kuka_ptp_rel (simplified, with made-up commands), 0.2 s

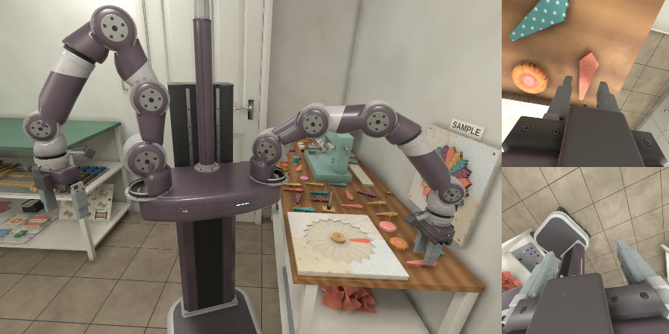R joints 81 -10 18 139 0 33 -48, 93 -393 197, 0 0 -100, -56 -83 0, 94. L joints 53 53 17 67 0 44 20, 362 586 42, 0 0 -100, 95 -30 0, 40. Torso joints 677. Base. Camera 801 -123 576, -88 29 -38, 30 95 3

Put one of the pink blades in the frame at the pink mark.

R: PTP_REL {A1 0.03, A2 0.06, A3 0.02, A4 -0.05, A5 0.01, A6 -0.02, A7 -0.04}
L: PTP_REL {A1 -0.11, A2 1.31, A3 0.57, A4 -0.40, A5 0.00, A6 -1.49, A7 0.11}
